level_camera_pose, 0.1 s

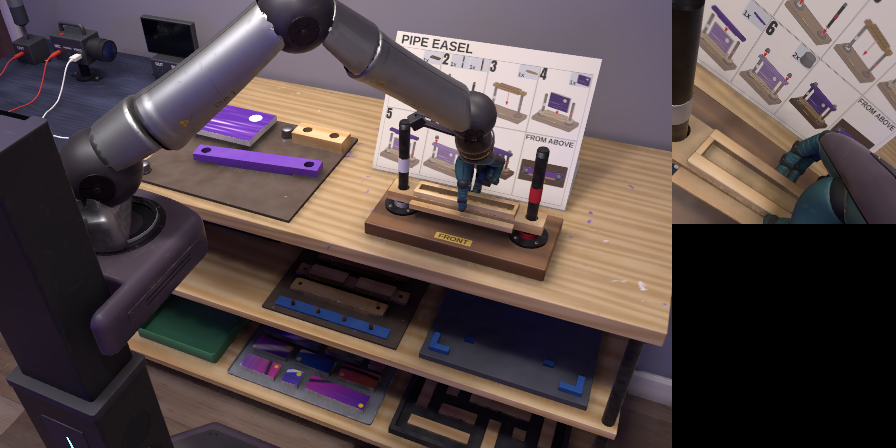R 213 764 1008, -8 99 -14, 43 16 89, 37, tips 14 20 124, 23 72 125, 6 72 125, -10 43 56, -22 42 51. Base. Camera 847, -3 63 78, 100 4 0
R553691502492599486543516589037t500500500i500500500m500500500r500500500l500500500 B500500500

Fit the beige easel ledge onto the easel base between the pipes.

R553692502492599486543516589022t503529492i499484496m500486495l501499500
